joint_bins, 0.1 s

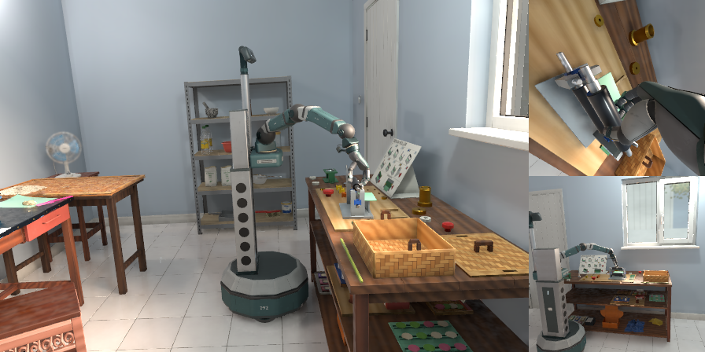R joints 55 61 49 45 -65, 464 -617 151, -38 -41 -83, 92 -4 -40, 28, tips 15 26 124, 24 69 125, 5 68 125. Torso joints 608. Base. Camera 108 -2320 543, -3 98 -20, 100 2 -5

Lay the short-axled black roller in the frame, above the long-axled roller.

128 130 129 125 128 35 128 128 128 128 128 128 128 128 128 128 128 128 128
